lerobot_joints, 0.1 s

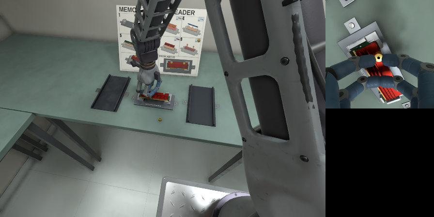R joints -37 39 104 0 37 63, 714 338 39, 0 0 -100, 90 -43 0, 7, tips 18 -13 132, 18 11 132, -18 5 129, -18 -5 129. Torso joints 435. Camera 272 203 546, 58 10 -81, 17 -98 0
{"j1.pos": -37.2, "j2.pos": 39.4, "j3.pos": 103.8, "j4.pos": 0.3, "j5.pos": 36.8, "j6.pos": 62.7, "grip.pos": 6, "thumb_x.pos": 17.9, "thumb_y.pos": -12.6, "thumb_z.pos": 131.5, "index_x.pos": 18.4, "index_y.pos": 10.8, "index_z.pos": 131.7, "middle_x.pos": -18.4, "middle_y.pos": 5.4, "middle_z.pos": 128.9, "ring_x.pos": -18.4, "ring_y.pos": -4.9, "ring_z.pos": 129.2, "t1.pos": 435.3}

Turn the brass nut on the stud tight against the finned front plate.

{"j1.pos": -37.3, "j2.pos": 39.6, "j3.pos": 103.6, "j4.pos": 0.2, "j5.pos": 36.8, "j6.pos": 62.9, "grip.pos": 0, "thumb_x.pos": 17.9, "thumb_y.pos": -8.6, "thumb_z.pos": 128.5, "index_x.pos": 19.4, "index_y.pos": 3.8, "index_z.pos": 127.7, "middle_x.pos": -18.4, "middle_y.pos": -0.6, "middle_z.pos": 125.9, "ring_x.pos": -18.4, "ring_y.pos": 1.1, "ring_z.pos": 126.2, "t1.pos": 435.2}
